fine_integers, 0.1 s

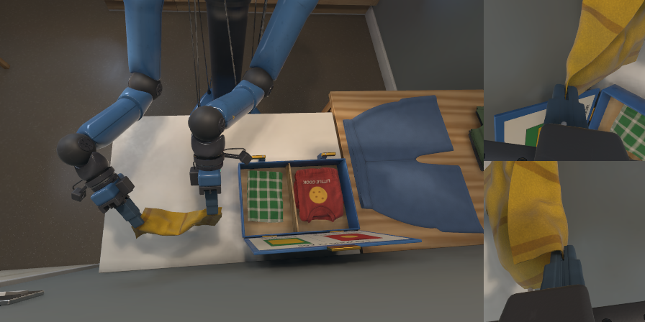R 686 -267 276, 69 47 -54, 62 0 79, 2. L 669 -72 315, 72 1 -70, -70 -1 -72, 2. Base. Camera 751 -47 947, -31 9 -95, 6 100 7
68632,-26714,27591,15555,19988,13101,191,66900,-7225,31459,-17588,17391,-7355,194,0,0,0

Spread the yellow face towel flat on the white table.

68753,-26759,27249,15538,19996,13093,0,67057,-7177,31218,-17571,17397,-7354,0,-1,-12,-1
